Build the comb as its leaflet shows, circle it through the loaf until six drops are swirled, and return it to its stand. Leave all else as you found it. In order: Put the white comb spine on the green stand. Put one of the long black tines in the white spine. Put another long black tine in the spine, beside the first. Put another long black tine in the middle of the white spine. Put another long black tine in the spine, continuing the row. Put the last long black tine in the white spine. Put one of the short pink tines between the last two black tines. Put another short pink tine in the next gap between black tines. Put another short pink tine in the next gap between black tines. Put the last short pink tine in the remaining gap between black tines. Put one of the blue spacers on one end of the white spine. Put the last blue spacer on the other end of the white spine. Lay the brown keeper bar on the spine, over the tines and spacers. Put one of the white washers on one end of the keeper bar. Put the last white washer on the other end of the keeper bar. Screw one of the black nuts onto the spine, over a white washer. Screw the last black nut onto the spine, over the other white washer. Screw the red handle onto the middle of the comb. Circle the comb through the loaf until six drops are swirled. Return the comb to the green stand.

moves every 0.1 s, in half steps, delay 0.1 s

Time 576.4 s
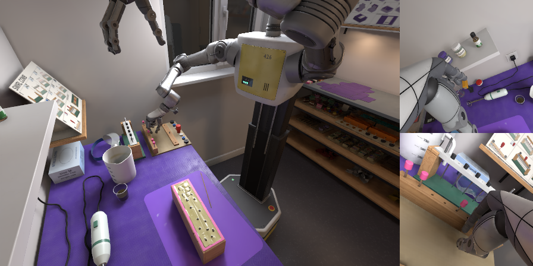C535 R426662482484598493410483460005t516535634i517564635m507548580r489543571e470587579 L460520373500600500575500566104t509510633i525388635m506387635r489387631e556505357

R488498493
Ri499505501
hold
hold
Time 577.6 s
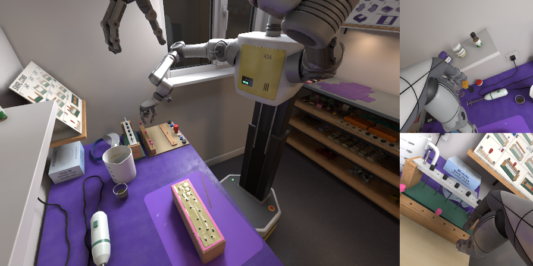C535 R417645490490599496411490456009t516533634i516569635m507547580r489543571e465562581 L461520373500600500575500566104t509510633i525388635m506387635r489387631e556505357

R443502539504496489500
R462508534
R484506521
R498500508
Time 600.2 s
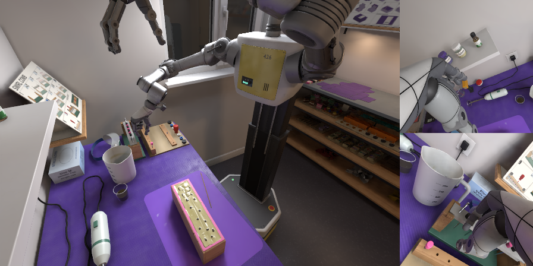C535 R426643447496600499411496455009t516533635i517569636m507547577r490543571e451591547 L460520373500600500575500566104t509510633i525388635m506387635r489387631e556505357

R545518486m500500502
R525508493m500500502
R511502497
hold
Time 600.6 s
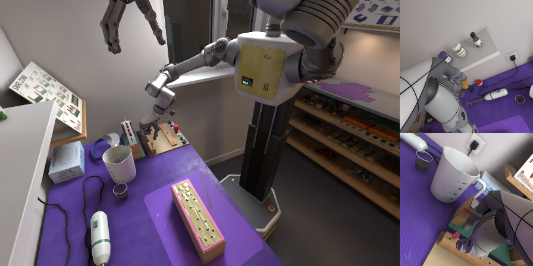C535 R434647445498600499411497454009t516533635i517569636m507547580r490543571e452593545 L460520373500600500575500566104t509510633i525388635m506387635r489387631e556505357

hold
hold
hold
R503506495
R501516489
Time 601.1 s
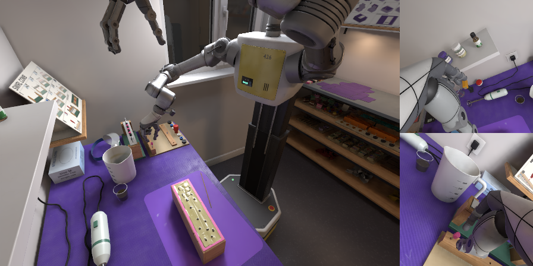C535 R434647444498600499411498454009t516533635i517569636m507547580r490543571e452594545 L460520373500600500575500566104t509510633i525388635m506387635r489387631e556505357

R500520491
R502518497
R504510500
R504502500
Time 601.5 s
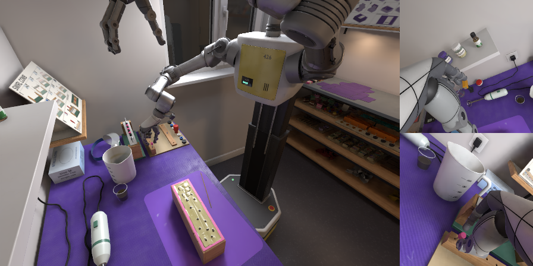C535 R433651443498600499411498454009t516533635i517569636m507547580r490543571e453596544 L460520373500600500575500566104t509510633i525388635m506387635r489387631e556505357

hold
Rt501503500i500496500
Rt501506500i500493500
Rt501506500i501493500
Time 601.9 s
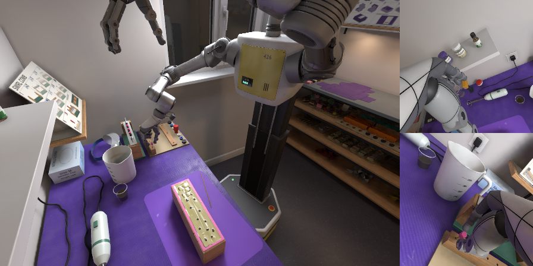C535 R433652443498600499411498454004t516536635i517566636m507547580r490543571e453596544 L460520373500600500575500566104t509510633i525388635m506387635r489387631e556505357

Rt501506500i501493500
Rt500502499i500497499
Rt501506498i501493498m500500499r500500499
R502496501t501508497i502491497m500500496r500500497
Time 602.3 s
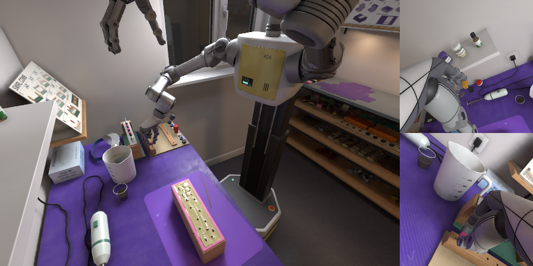C535 R433651443498600499411498454000t516538635i517562636m507547580r490543571e453596544 L460520373500600500575500566104t509510633i525388635m506387635r489387631e556505357

R502478501t501508497e499498497
R503456499t501509498i501491497m500500496r500500497
R504444500t501508498m500500497r500500497
R504436500t501508498m500500497r500500497
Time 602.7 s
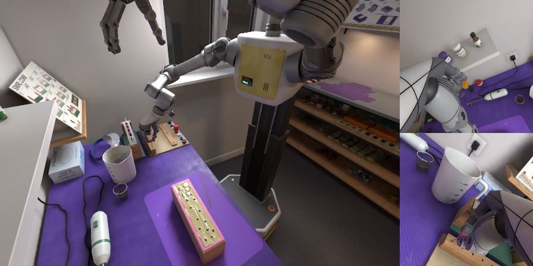C535 R433644443498600499411497454000t516538635i517562636m507547575r490544567e451593544 L460520373500600500575500566104t509510633i525388635m506387635r489387631e556505357

R501424498m500500497r500500497
R493414501
R474418506m500500497r500501498e484462500
R454430513500502500500
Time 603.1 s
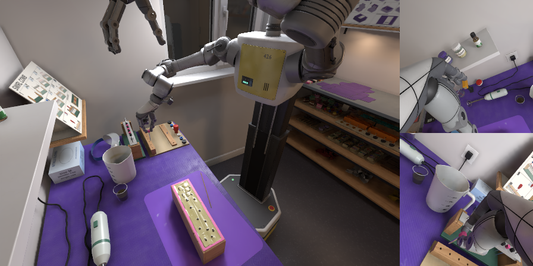C535 R430627444497600499411497454000t516538635i517562636m507547572r490544563e447584544 L460520373500600500575500566104t509510633i525388635m506387635r489387631e556505357

R436456516
R426478518500502500500m500501499r499501499
R436492516
R455496511
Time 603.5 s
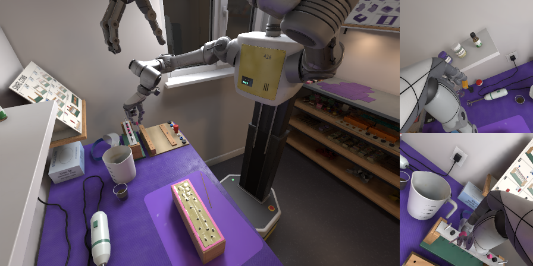C535 R416621447498600499411498455000t516538635i517562636m507548570r489545562e447578547 L460520373500600500575500566104t509510633i525388635m506387635r489387631e556505357

R478498506
hold
hold
hold
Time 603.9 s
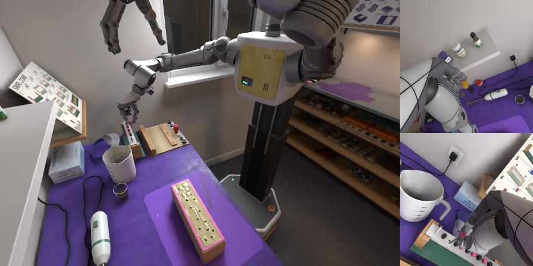C535 R412621448498600499411498455000t516538635i517562636m507548570r489545562e447578548 L460520373500600500575500566104t509510633i525388635m506387635r489387631e556505357

R490510497502502501500
R476522493
R479522493502500501500
R487518495
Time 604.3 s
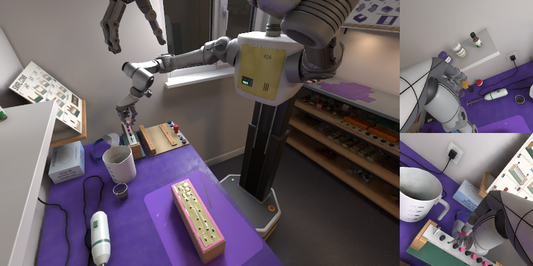C535 R408625447498600500410498456000t516538635i517562636m507548570r489545562e446579545 L460520373500600500575500566104t509510633i525388635m506387635r489387631e556505357

R494514499501498503500
R502514501
R504512500
R504512500
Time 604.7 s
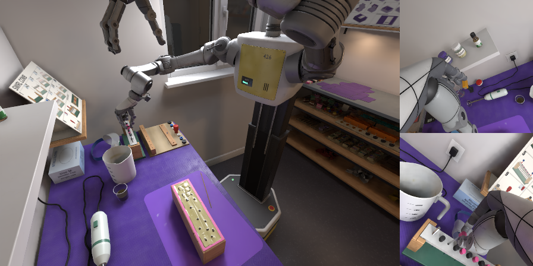C535 R407629447497600501411498455000t516538635i517562636m507548570r489545562e447581545 L460520373500600500575500566104t509510633i525388635m506387635r489387631e556505357

hold
hold
hold
hold
R503520499e506522494
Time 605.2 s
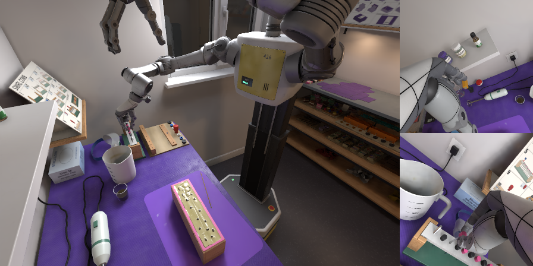C535 R407630447497600500411497455000t516538635i517562636m507548570r489545562e447581545 L460520373500600500575500566104t509510633i525388635m506387635r489387631e556505357

R503544499
R504554500
R504546500t501506498i501494498
R504526500t500502499i500498499
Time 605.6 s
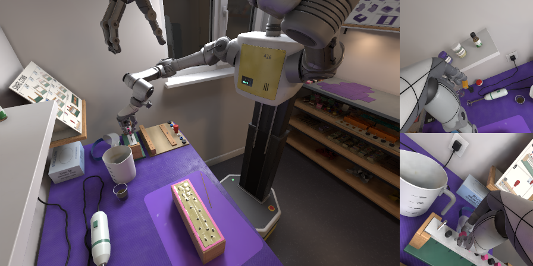C535 R407639447497600501411498455000t516538635i517562636m507548570r489545562e449587545 L460520373500600500575500566104t509510633i525388635m506387635r489387631e556505357

Rt500499500i500501500
hold
Rt500499500i500501500
Rt500499500i500501500
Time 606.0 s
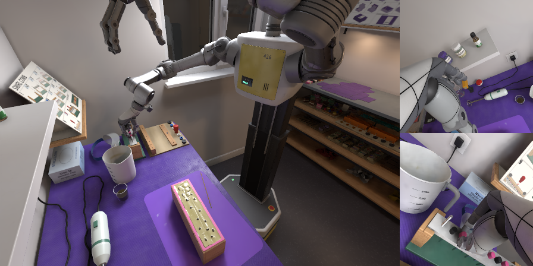C535 R407641447497600500411497455003t516537635i517563636m507548570r489545562e449587545 L460520373500600500575500566104t509510633i525388635m506387635r489387631e556505357

Rt500497500i500503500
Ri499503500
Ri499503500m500500502r500499502
Rt500501500m500501504r500499505
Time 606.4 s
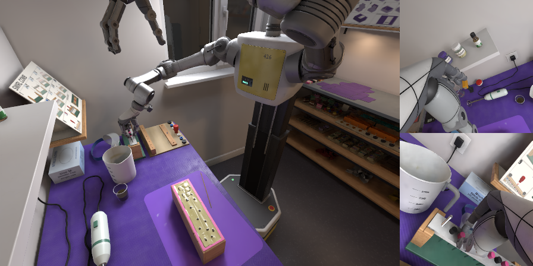C535 R407642447497600500411497455007t516534635i517566636m507548570r489545562e449587545 L460520373500600500575500566104t509510633i525388635m506387635r489387631e556505357

R503494499t500501500m500499507r501499506
R504470500t500497500i500503500r501499506
R511448504500502500500t499493499i500506499m499500502
R541460516500510500500i500506499m499500502r500500503
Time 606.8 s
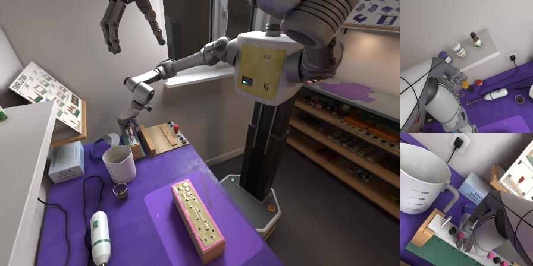C535 R407638447497600500411497455009t516533635i517569636m507547577r490544569e448585546 L460520373500600500575500566104t509510633i525388635m506387635r489387631e556505357

R573486530501516498500t499496500m500500502e510508519
R591510538499520497500m500499503
R599524540499522497500
R601530541501522498500m500500501
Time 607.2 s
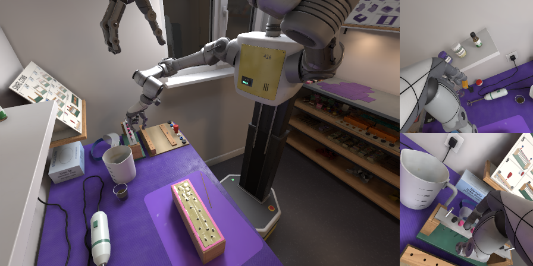C535 R423636454498600500406498466017t515527634i517574635m507547580r489544571e452587552 L461520373500600500575500566104t509510633i525388635m506387635r489387631e556505357

R599532540501520498500
R599532540501520498500e523540508
R600530543502522497500e527548506
R600530543502522497500e517534498
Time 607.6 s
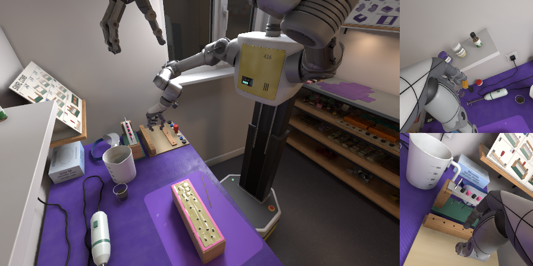C535 R444643463498600499402498481017t515527634i517574635m507547580r489544571e457594555 L460520373500600500575500566104t509510633i525388635m506387635r489387631e556505357

R599534540501522498500e501512487
R594544537501520498500e491504479
R583554533501516498500e491506474
R560558524e492504477
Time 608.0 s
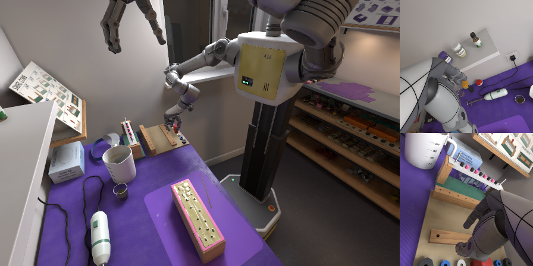C535 R464652471499600499400499497017t515527634i517574635m507547580r489544571e457596553 L461520373500600500575500566104t509510633i525388635m506387635r489387631e556505357

R537550516503504499500e487498481
R519530511e490496485
R508508502501500498500
hold
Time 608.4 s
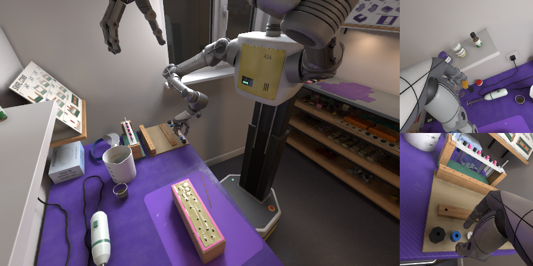C535 R470661475499600500400499500017t515527634i517574635m507547580r489544571e455596550 L460520373500600500575500566104t509510633i525388635m506387635r489387631e556505357

hold
R499506493
R497516489e494500483
R499520490e490496481
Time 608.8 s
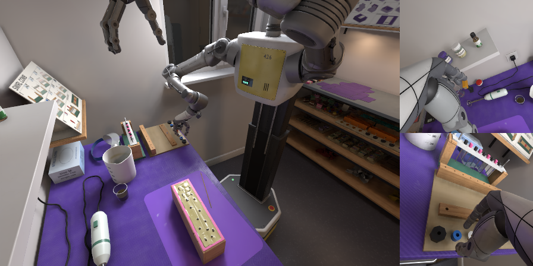C535 R470662474500600500400500500017t515527634i517574635m507547580r489544571e455596548 L460520373500600500575500566104t509510633i525388635m506387635r489387631e556505357

R500520496e493496487
hold
hold
R504498500
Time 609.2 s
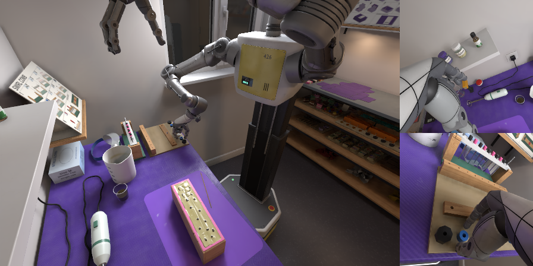C535 R469665473500600500400500500017t515527634i517574635m507547580r489544571e454596547 L460520373500600500575500566104t509510633i525388635m506387635r489387631e556505357

Rt501504500i500498501
Rt501506500i500495501
Ri500491500
Rt501505500i500493500
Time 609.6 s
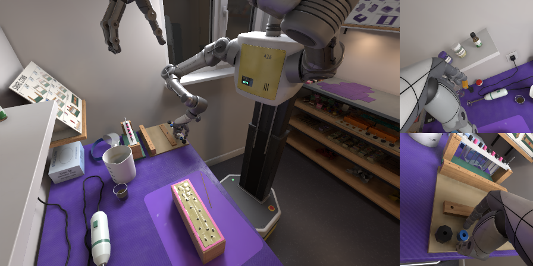C535 R469665473500600500400500500011t515532634i517571636m507547580r489544571e454596547 L460520373500600500575500566104t509510633i525388635m506387635r489387631e556505357

Rt501504500i501494500
Rt500501499i500497499
Rt500505498i501493497m500500498r500500498
Rt501507498i501492497m500500496r500500497
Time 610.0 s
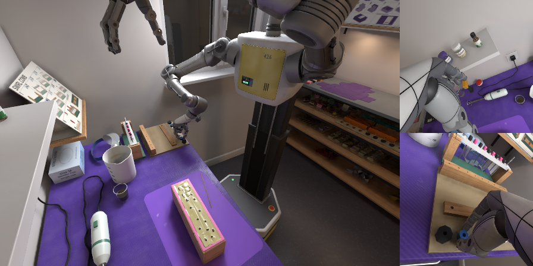C535 R469665473500600500400500499007t516533634i517565636m507547580r489544571e454596547 L460520373500600500575500566104t509510633i525388635m506387635r489387631e556505357

R503490499t501508498i501494498r500500497
R503476499t501508498m500500497r500500497
R498460499t501508498m500500497r500500497e481470489
R491442495t501507498m500500497r500500497e468448480
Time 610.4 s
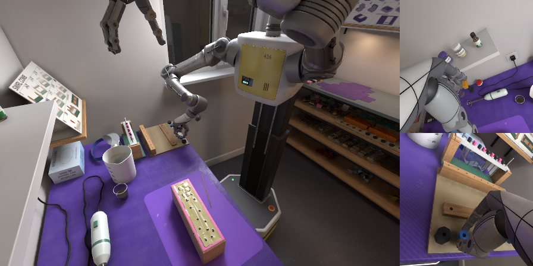C535 R469662473500600500400500499006t516534634i517565635m507547576r489544567e452593546 L460520373500600500575500566104t509510633i525388635m506387635r489387631e556505357

R480426486t501507498m500500497r500500497
R466418479
R450424474503498499500t501507498m500500497r500501498
R435438465501494498500
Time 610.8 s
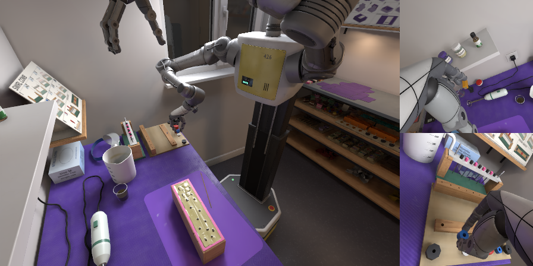C535 R463646469500600500400500499006t516534634i517565635m507548572r489544564e446580543 L460520373500600500575500566104t509510633i525388635m506387635r489387631e556505357

R422454459500492500500
R415466455500494500500t501506499m500500499r500501499
R414472454499494502500
R414472454499494502500
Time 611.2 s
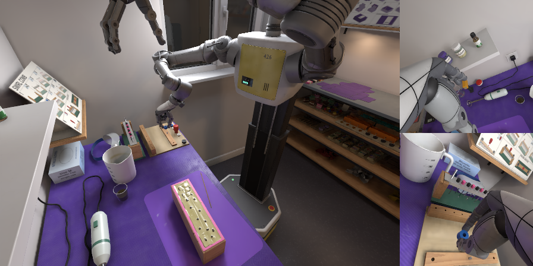C535 R445638460501600501400501495006t516534634i517565635m507548570r489545562e443570542 L460520373500600500575500566104t509510633i525388635m506387635r489387631e556505357

R415474455499494502500
R416474453497492501500
R416474453497492501500
R415474455499494502500
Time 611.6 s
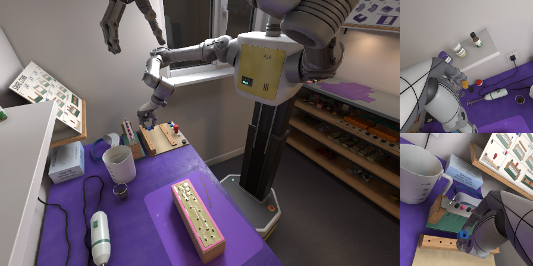C535 R426632450501600501401501489006t516534634i517565635m507548570r489546562e441566538 L460520373500600500575500566104t509510633i525388635m506387635r489387631e556505357

R424478460499494502500
R443482468
R465488480498498503500
R486494492
